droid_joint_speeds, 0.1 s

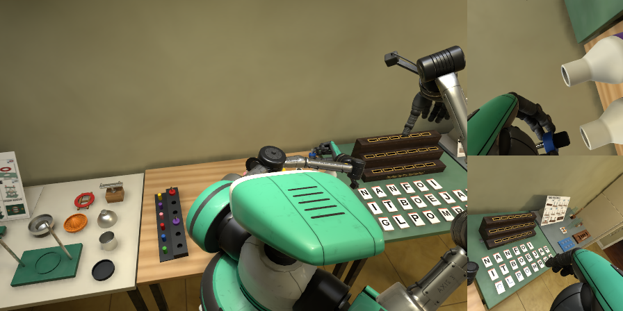R joints 137 17 -78 63 -94 106 -129, 497 -58 606, 0 0 -100, 100 -9 0, 96, tips 15 -12 123, 21 106 124, 4 106 125, -13 107 122, -28 104 102. L joints 88 15 -97 58 20 -107 34, 627 266 217, -26 88 -40, -95 -31 -5, 20, tips 14 -27 124, 25 -62 126, 6 -61 125, -10 -43 56, -22 -41 51. Torso joints 281. Base. Camera -283 -176 1049, 52 54 -66, 71 -70 0

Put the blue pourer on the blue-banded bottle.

[0.00, -0.01, 0.00, -0.01, 0.00, 0.00, 0.00, 0.00, 0.000, 0.000, 0.000, 0.000, 0.000, 0.000, 0.000, 0.000, 0.000, 0.000, 0.000, 0.000, 0.000, 0.000, 0.000, -0.16, -0.49, -0.20, -0.62, -0.14, -0.11, -0.15, 0.95, -0.010, 0.030, 0.010, -0.001, -0.012, 0.001, 0.000, -0.010, 0.010, 0.000, 0.000, 0.000, 0.000, 0.000, 0.000, 0.000, 0.000, 0.000, 0.00]
